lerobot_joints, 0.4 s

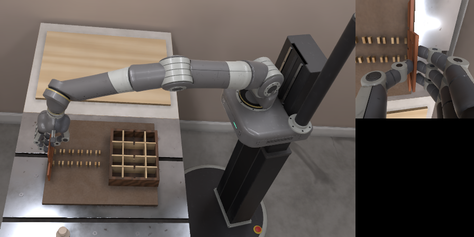R joints -10 68 -31 56 17 63 -24, 829 -65 992, 16 -4 -99, 96 -21 17, 0, tips 0 -14 175, 30 10 178, 0 10 178, -30 10 178. Torso joints 912. Base. Camera 855 967 2384, -30 -58 -76, -95 28 16
{"j1.pos": -9.9, "j2.pos": 68.2, "j3.pos": -31.4, "j4.pos": 55.7, "j5.pos": 17.0, "j6.pos": 63.2, "j7.pos": -24.4, "grip.pos": 0, "thumb_x.pos": 0.0, "thumb_y.pos": -13.6, "thumb_z.pos": 175.2, "index_x.pos": 30.3, "index_y.pos": 9.6, "index_z.pos": 178.0, "middle_x.pos": 0.0, "middle_y.pos": 9.8, "middle_z.pos": 177.7, "ring_x.pos": -30.3, "ring_y.pos": 9.9, "ring_z.pos": 177.6, "t1.pos": 912.5, "forward.pos": 0.0, "left.pos": 0.0, "turn_left.pos": 0.0}

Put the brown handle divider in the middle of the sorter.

{"j1.pos": -14.6, "j2.pos": 58.7, "j3.pos": -33.5, "j4.pos": 69.5, "j5.pos": 18.5, "j6.pos": 60.2, "j7.pos": -26.7, "grip.pos": 0, "thumb_x.pos": 0.0, "thumb_y.pos": 10.3, "thumb_z.pos": 162.4, "index_x.pos": 30.3, "index_y.pos": -3.6, "index_z.pos": 172.5, "middle_x.pos": 0.0, "middle_y.pos": -3.0, "middle_z.pos": 171.9, "ring_x.pos": -30.3, "ring_y.pos": -1.4, "ring_z.pos": 172.4, "t1.pos": 912.9, "forward.pos": 0.2, "left.pos": 0.0, "turn_left.pos": 0.0}
